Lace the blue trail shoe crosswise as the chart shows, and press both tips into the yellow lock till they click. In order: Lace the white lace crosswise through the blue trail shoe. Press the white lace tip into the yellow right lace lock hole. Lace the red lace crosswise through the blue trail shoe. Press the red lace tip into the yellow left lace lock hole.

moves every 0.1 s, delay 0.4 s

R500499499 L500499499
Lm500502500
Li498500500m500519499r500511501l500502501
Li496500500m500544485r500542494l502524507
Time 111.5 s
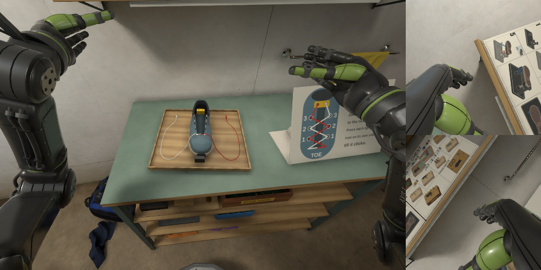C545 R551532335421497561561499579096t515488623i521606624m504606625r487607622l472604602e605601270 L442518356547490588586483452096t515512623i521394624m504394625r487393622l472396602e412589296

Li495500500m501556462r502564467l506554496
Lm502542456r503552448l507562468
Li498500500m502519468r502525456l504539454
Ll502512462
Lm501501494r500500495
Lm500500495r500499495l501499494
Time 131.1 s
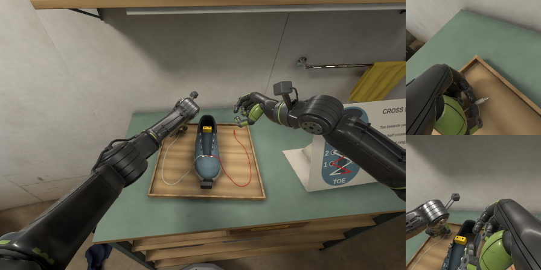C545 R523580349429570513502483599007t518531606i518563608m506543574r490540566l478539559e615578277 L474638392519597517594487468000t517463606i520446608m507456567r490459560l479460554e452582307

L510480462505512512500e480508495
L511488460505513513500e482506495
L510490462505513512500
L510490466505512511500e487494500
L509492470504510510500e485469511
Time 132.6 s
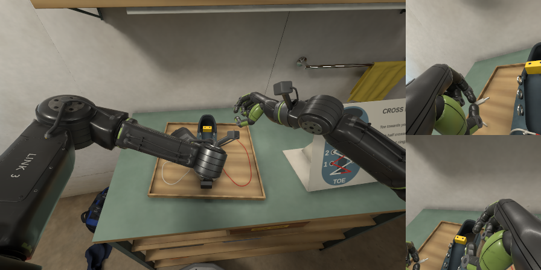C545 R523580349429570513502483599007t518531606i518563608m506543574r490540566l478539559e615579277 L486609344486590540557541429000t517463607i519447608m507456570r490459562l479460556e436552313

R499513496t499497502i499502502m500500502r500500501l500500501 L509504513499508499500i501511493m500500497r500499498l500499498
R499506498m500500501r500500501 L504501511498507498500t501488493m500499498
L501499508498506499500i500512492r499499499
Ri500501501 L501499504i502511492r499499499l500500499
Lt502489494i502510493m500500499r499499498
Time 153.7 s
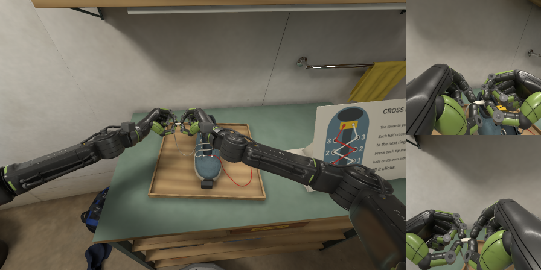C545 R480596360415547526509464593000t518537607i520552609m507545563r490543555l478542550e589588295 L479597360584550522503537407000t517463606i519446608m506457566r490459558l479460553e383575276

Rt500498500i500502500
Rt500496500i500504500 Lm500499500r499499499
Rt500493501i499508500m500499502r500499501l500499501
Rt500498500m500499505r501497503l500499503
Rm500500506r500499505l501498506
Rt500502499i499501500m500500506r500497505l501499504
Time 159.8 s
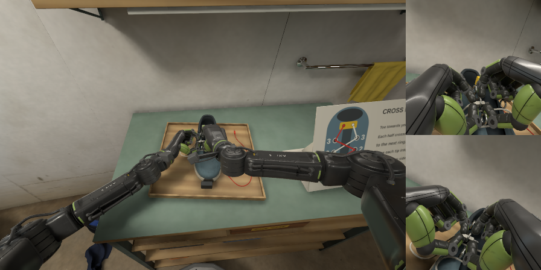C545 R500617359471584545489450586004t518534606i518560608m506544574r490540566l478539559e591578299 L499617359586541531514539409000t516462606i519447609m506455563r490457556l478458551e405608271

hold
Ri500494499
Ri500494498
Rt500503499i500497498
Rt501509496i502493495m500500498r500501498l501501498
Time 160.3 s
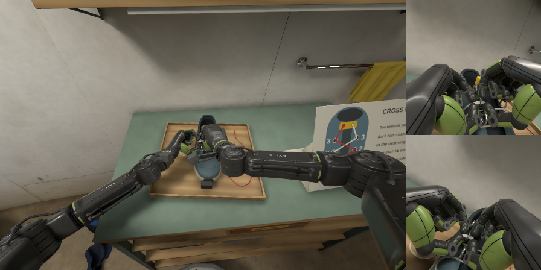C545 R500617359471584545489450586000t518534607i519555609m506544574r490540566l478539559e591578299 L498617359586541531514539409000t517462606i519447609m506455563r490457556l478458551e405608271

Rt501514493i502489491m500500497r500500497
Rt502515492i503486490l501501497
Ri501486490m500500497r500500497
Rm500500497r500500497l500500498
Rm500500497r500500497l500500498
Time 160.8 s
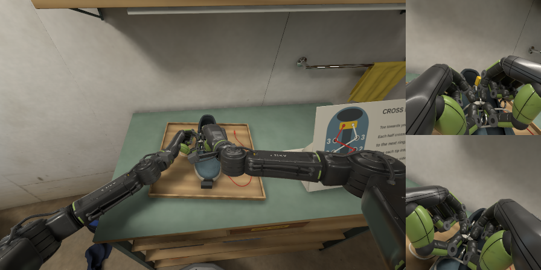C545 R500617359471584545489450586000t518535606i520552608m506544574r490540566l479539559e591578299 L499617359586541531514539409000t516462606i519447609m506455563r490457556l478458551e404608271

Rm500500497r500500497l500500498
hold
Rm500500497r500501497l500501498
Lt504483489i504516487m500501502r500501501l501501501
Rm500500497l500501498 Lt502494496i501505495m500501507r500502505l501502505
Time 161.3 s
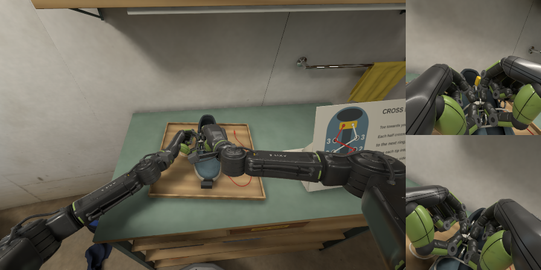C545 R500617359471584545489450586000t517536606i519552608m506544569r490540561l479540555e591578299 L499617359586541531514539409000t516462606i519447609m506455563r490457556l478458551e404608271

Rm500500497r499501498l500501498 Lt501502499i499495498r500501506
Lt501504500i499493499r500501504
Lt501505501i499493500m500500502r500500502
Rm500501499r500502499 Lm500500502r500500502l500500502
Lt500501501i500499500m500500502r500500502
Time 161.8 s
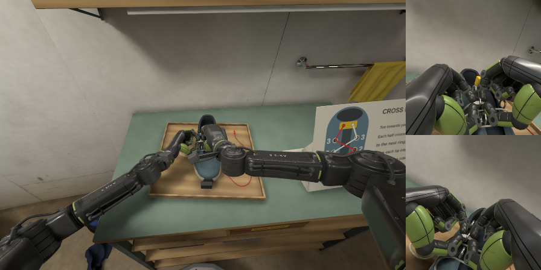C545 R500617359471584545489450586000t517536606i519552608m506544565r490541557l478541552e591578299 L499617359586541531514539409000t517462606i519446608m506456567r490459559l479460554e404608271

Li500501500m500500502r500500502
Lm500500502r500500502l500500502
L499498499m500500502
L497498498i500501500m500500502r500501501
L495498498r500501501l501501501
R503499499 L493496498
R508498499 L493494498
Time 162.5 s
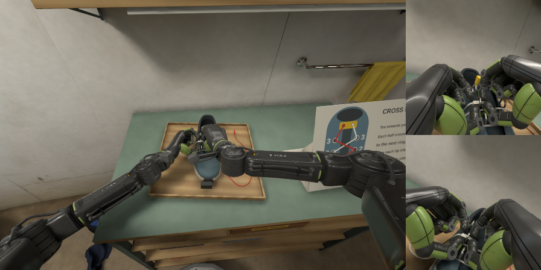C545 R500617359471584545489450586000t517536606i519552608m506545562r490543556l478542551e591578299 L499618359586541531514539409004t517466607i518439608m506456572r490459564l478460558e405608271

R510497500500501496500t502513493i503487491 L495489497
R509495500500502493500t501509495i501491494e499489505 L497484497
R508493498501504489500t501507497i501492496e494487508 L500481497501501501500
R509491497501505487500e491486509 L504481497503501503500
R509489497499504491500i500493495e497489505 L510484498505502505500
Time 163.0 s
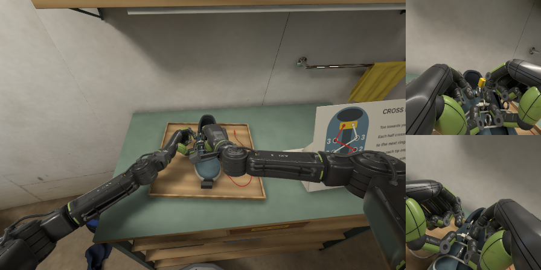C545 R501617359471584545488450586000t517536606i519552608m506545562r490543556l478542551e593578298 L496616359586541531514539409003t517466607i518440608m507456574r490460566l479461560e402607270

R511488498496503499500e505491500 L516489498506502506500
R512487498494502507500 L520491497507503507500
R511488497492501513500 L520492497508503507500
R510488497492501516500 L517493498507502507500
R509488498492500515500 L514494498505502506500
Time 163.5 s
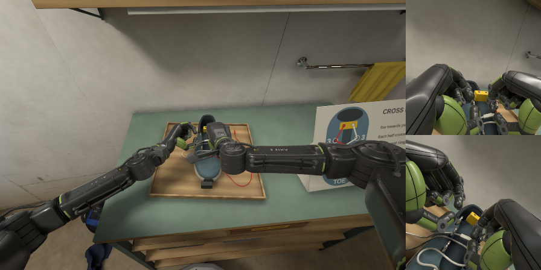C545 R507614358489588547485452587000t517535607i519551609m506545562r490543556l478542551e591572301 L497608357585543531511543411003t517466607i518440608m507456574r490460566l479461560e399601274

R506490498494500512500 L511495498504502504500
R504492498496500509500 L507497499503501502500
R502496498498500505500
L501498499
R500499499 L500499499
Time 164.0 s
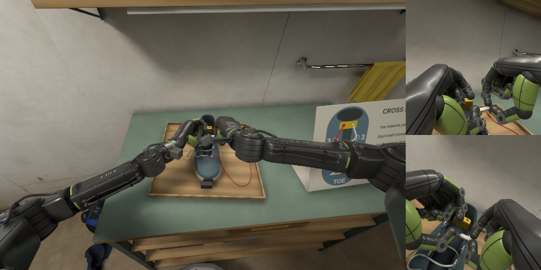C545 R511608357471589534496463593000t517536607i519551608m506545562r490543556l478542551e600570296 L506604357580549533501555416003t517466607i518440608m507456574r490460566l479461560e403600280

R500499499500500500500
hold
hold
hold
R499500499 L499499499
hold
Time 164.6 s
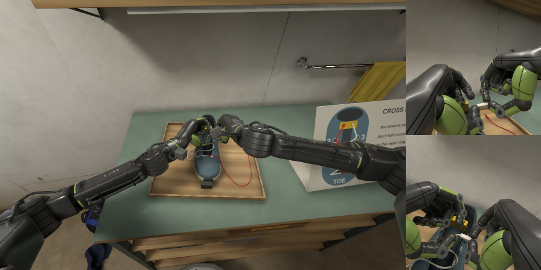C545 R512606357463588531500467594000t517536607i519551608m506545562r490543556l478542551e603569294 L508604357580550534499557418003t517466607i518440608m507456574r490460566l479461560e404600281

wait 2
L501499499500498503500e499492506
L501500499500496507500
L502500499501495511500
L502502499501493513500
L502501499500493512500
L502501499500495510500
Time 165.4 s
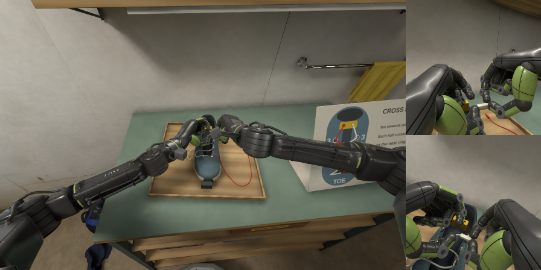C545 R512606357463588531499467594000t517536607i519551608m506545562r490543556l478542551e603570294 L508604357579551535499557418003t517466607i518440608m507456574r490460566l479461560e404599282

L504501499500497507500
L505500500
L504500500
hold
hold
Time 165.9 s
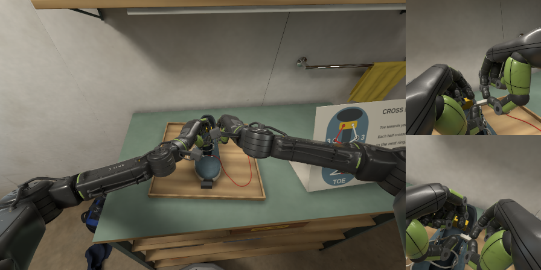C545 R512606357463588531499467594000t517536607i519551608m506545562r490543556l478542551e603570294 L508606357563565543497557418003t517466607i518440608m507456574r490460566l479461560e405593288

Lt500496500i501505500
hold
Li501505500
Lt500498500i500505500
Lt500500498i500503498
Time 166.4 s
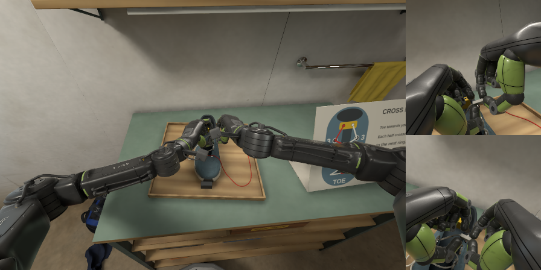C545 R512606357463588531499467594000t517536607i519551608m506545562r490543556l478542551e603570294 L510607357560567543496557418003t517466607i518440608m507456574r490460566l479461560e407593290

Lt501492494i502510494m500500498r500500498l500500498
Lt502485489i503515489m500500497r500500497l501500497
Lt503483489i503515489m500500497
Rt501509495 Lt503482488i502516488m500500497r500500497l501499497
Rt501508495i501494496 L500499498t503481487m500500497r500500497
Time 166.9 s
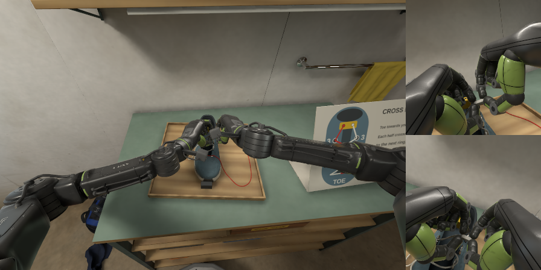C545 R512606357463588531499467594000t517535607i519551608m506545562r490543556l478542551e603570294 L510607357560567543496557418000t517463607i519446608m507456574r490460566l479461560e407593290

Rt501508496 Lt503485490i503513491m500500497l500500498
Lt502487493i502512493m500500497r500500497l500500498
Lt502490495i502510495m500500497l500500498
Rt501506497i501495497 Lm500500497r500499497l500499498
Rt500502499i500498499 Lm500500497r500499497l500499498
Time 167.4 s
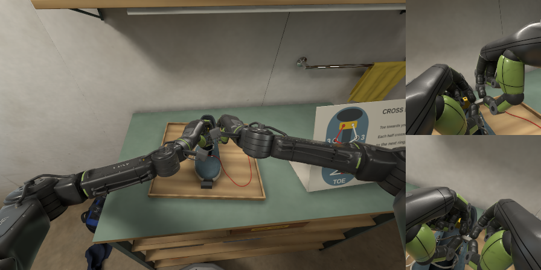C545 R512606357463588531499466594000t517536607i519552608m506545562r490543556l478542551e603570294 L510607357560567543496557418000t517463606i519446607m507456569r490460561l479460555e407593290

Rt500499500i500501500
Rt500496500i500503500
Rt500494501i499505500 Lt502489494i502510494m500499498r500499499l500499499
Rt500495500
Rt500501500i499506500m500499505r500499502l501498502
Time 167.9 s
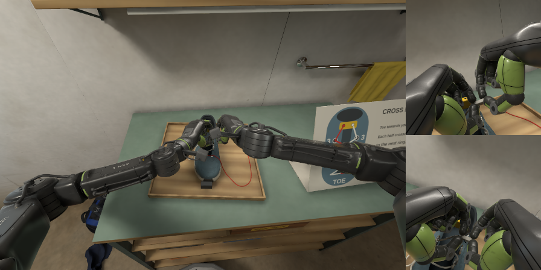C545 R512606357463588531499466594000t517535607i519552608m506545562r490543556l478542551e603570294 L510607357560567543496557418000t517463607i519447608m507456564r490459557l478460552e407593290

Rt501503499m500499506r500498506l501498505 Lr499498499
Rt501504500m500501507r500498504l500499504
Rm500501505r500497504l500499503
R501499499r500499505l500500502
R507498499500499501500m500500502
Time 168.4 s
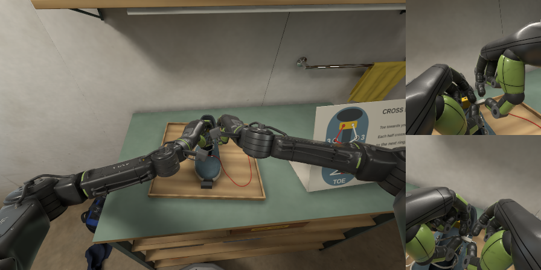C545 R512606357463588531500467594005t517531607i518558608m506544565r490542557l479540552e603570294 L510607357560567543496557418000t517463607i519447608m507455562r490458556l478459551e407593290

R512498499501498503500m500500502l500500502
R511500501501496507500 L499499499501499502500
R506501503502494512500r500500501l500500502e514504486 L498499500502498503500
R504501504502493514500m500499501 L498499501504497505500
R503502504503492515500 L497499502505495507500
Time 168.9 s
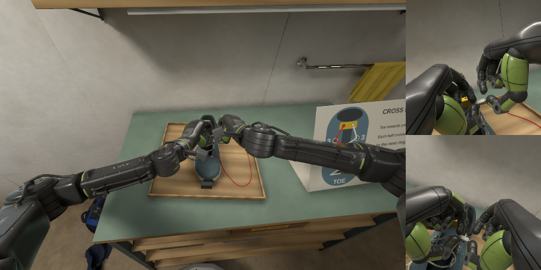C545 R514606357462587531499466594004t517534607i518560608m506545571r490540565l478539557e604570293 L510607357560567543496557418000t517463607i519447608m507455562r489457556l478458551e407593290

R502502504503492515500m500499501l501500501 L496499502506494508500e505498505
R502502504503492515500m500500502 L495499502506494508500
R502501505503492515500 L495499503506494509500
R501502504502492515500m500500501 L495500503506494509500
R501502504502492515500 L495500503506494509500
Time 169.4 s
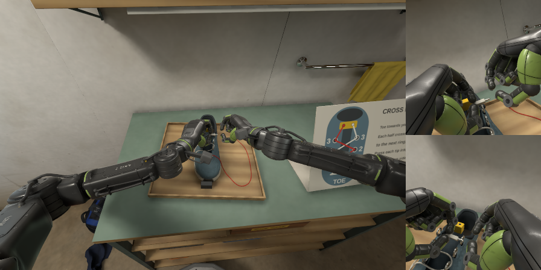C545 R516607359440575528495462593003t517534607i518560608m506544573r490540566l478539559e611573285 L508607358551569551496561421000t517463607i519447608m507455562r489457556l478458551e408594290

R501502504503492515500 L496500502506494508500
R501502504503492515500 L496501502505495507500
R500503504503492515500 L497503502504496506500
R498506505503493513500 L499505502502497504500
R497511505502494511500 L500508503501499502500
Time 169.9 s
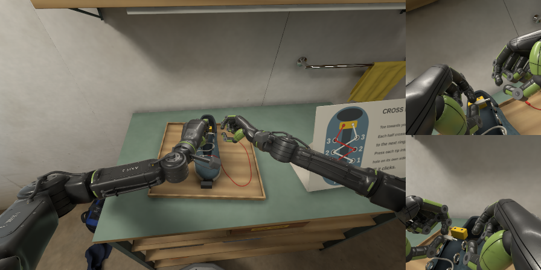C545 R516607361418554519493457590003t517534607i518560608m506544574r490540566l479539559e612582280 L505607361534570563493569428000t517463607i519447608m507455562r489457556l478458551e412594292

R495515504501497507500 L500508503
R494515503 L500507502
R495509501
L500500499
R500499499
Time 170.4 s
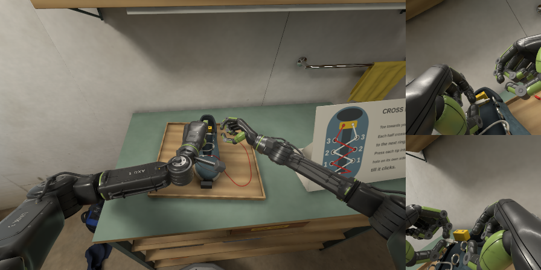C545 R515611364406533509492452587003t517534607i518560608m506544574r490540566l479539559e605592279 L504610363525569568492572431000t517463607i519447608m507455562r489457556l478458551e415595293

hold
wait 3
L501499500
L503500501
L504501501
L504501501
